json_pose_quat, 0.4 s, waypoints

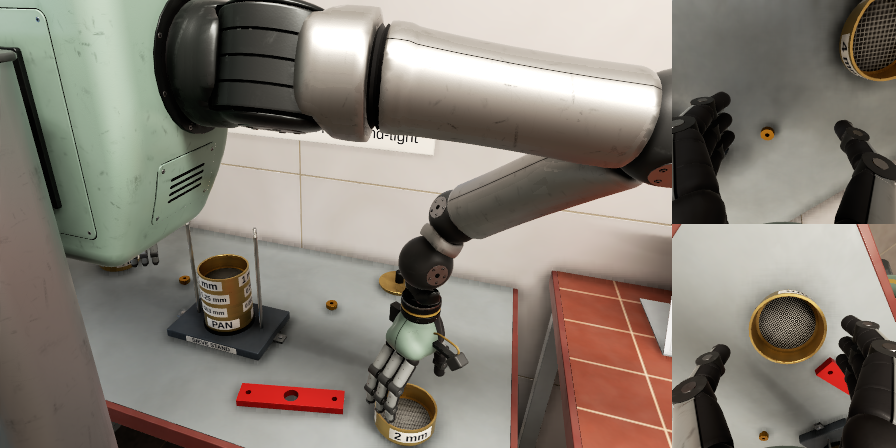R 250 -369 85, 0 0 -100, -82 57 0, 117, tips 0 -68 145, 23 66 147, 0 66 147, -23 66 147. L 460 328 103, -1 1 -100, 82 57 0, 110, tips 0 64 145, 23 -62 146, 0 -63 146, -23 -63 146. Base. Camera -329 -433 650, 85 29 -43, 33 -94 1
{"right": {"position": [0.250, -0.369, 0.085], "rotation": [0.001, -0.465, 0.885, 0.002], "gripper": 0.117, "thumb": [0.000, -0.068, 0.145], "index": [0.023, 0.066, 0.147], "middle": [0.000, 0.066, 0.147], "ring": [-0.023, 0.066, 0.147]}, "left": {"position": [0.460, 0.328, 0.103], "rotation": [0.006, -0.464, -0.886, -0.005], "gripper": 0.110, "thumb": [0.000, 0.064, 0.145], "index": [0.023, -0.062, 0.146], "middle": [0.000, -0.063, 0.146], "ring": [-0.023, -0.063, 0.146]}, "base": [0.000, 0.000, 0.000]}

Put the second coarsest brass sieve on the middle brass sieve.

{"right": {"position": [0.247, -0.365, 0.043], "rotation": [0.001, -0.465, 0.885, -0.004], "gripper": 0.110, "thumb": [0.000, -0.063, 0.145], "index": [0.023, 0.063, 0.147], "middle": [0.000, 0.063, 0.147], "ring": [-0.023, 0.063, 0.147]}, "left": {"thumb": [0.000, 0.065, 0.144]}}
